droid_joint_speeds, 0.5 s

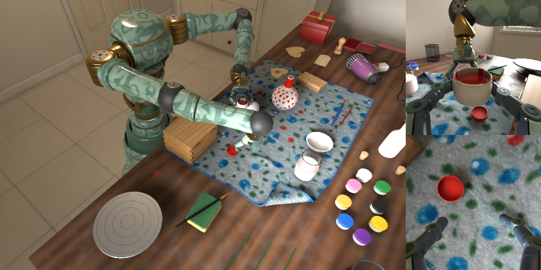R joints 101 0 -104 23 120 -93 -29, 537 -31 816, -23 21 -95, 62 78 2, 50, tips 0 -30 96, 0 30 97. L joints 106 59 -119 121 -77 -24 -112, 453 56 895, 59 -81 0, -81 -59 0, 28, tips 0 19 96, 0 -20 96. Torso joints 228. Camera 751 -527 1463, -41 52 -75, 79 62 0

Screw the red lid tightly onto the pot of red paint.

[-0.04, 0.62, 0.07, 0.85, 0.45, 0.47, 0.87, 0.40, 0.000, 0.000, 0.000, 0.000, 0.000, 0.000, 0.00, 0.00, 0.00, 0.00, -0.01, 0.00, 0.01, 0.84, 0.000, 0.000, 0.000, 0.000, 0.000, 0.000, 0.001]
